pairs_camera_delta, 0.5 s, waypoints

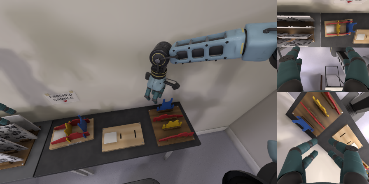R 77 22 550, 0 67 74, -54 62 -57, 26, tips 19 -21 131, 19 22 132, -19 22 132, -19 -22 132. L -473 83 349, 0 67 74, 99 -13 11, 112, tips 19 66 131, 19 -66 131, -19 -66 131, -19 66 131. Base. Head -10 48. Camera 632, 0 -67 -74

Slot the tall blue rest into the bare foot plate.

R: position x=+83 y=+2 z=+74 rotation rx=+0.4 ry=-24.6 rz=-27.3 grip=-2 thumb thumb_x=+0 thumb_y=+1 thumb_z=+0 index index_x=+0 index_y=-1 index_z=+0 middle middle_x=+0 middle_y=-1 middle_z=+0 ring ring_x=+0 ring_y=+1 ring_z=+0 | L: position x=+0 y=+0 z=+0 rotation rx=+0.0 ry=-0.1 rz=+0.1 | base forward=+0 left=+0 turn_left=+0.0
